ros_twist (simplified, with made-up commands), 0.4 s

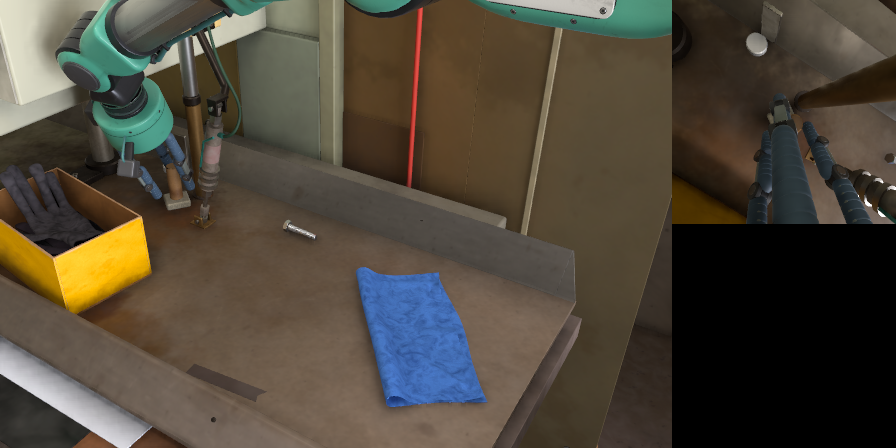R 585 -897 49, -21 -42 -88, -82 -41 39, 49. Camera 527 153 610, -17 -82 -54, -98 21 0

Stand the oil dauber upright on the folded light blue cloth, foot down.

twist: {linear: {x: -0.012, y: -0.009, z: -0.003}, angular: {x: 0.00, y: 0.00, z: 0.00}}
gripper: {position: 0.049}
